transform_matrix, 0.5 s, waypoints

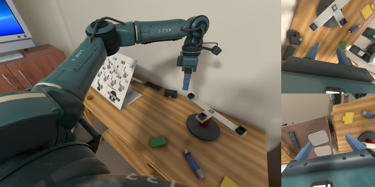R 358 -294 253, 0 0 -100, 0 100 0, 110. L 522 146 227, -8 -14 -99, -95 -30 12, 58. Base. Head 39 39. Camera 96 53 494, 60 48 -63, 62 -78 0
right matrix: -1.000 0.000 0.000 0.358 0.000 1.000 0.001 -0.294 0.000 0.001 -1.000 0.253; gripper: 0.110
left matrix: 0.315 -0.945 -0.085 0.522 -0.943 -0.302 -0.139 0.146 0.106 0.124 -0.987 0.227; gripper: 0.058
base: 0.000 0.000 0.000
head: 0.674 0.687

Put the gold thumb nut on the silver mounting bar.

right matrix: -1.000 0.000 0.000 0.358 0.000 1.000 0.000 -0.294 0.000 0.000 -1.000 0.253
left matrix: 0.849 -0.517 -0.109 0.480 -0.528 -0.815 -0.241 0.247 0.036 0.262 -0.964 0.243
